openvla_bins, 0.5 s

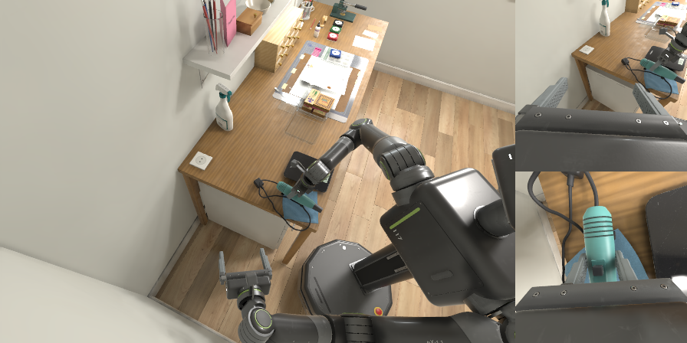R 157 93 1159, -37 45 81, 55 -60 58, 44. L -45 244 758, -20 -52 83, 97 -1 23, 110. Camera 1848, 6 -52 -85

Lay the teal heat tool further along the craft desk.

134 144 142 128 127 126 63 128 128 128 128 128 128 254
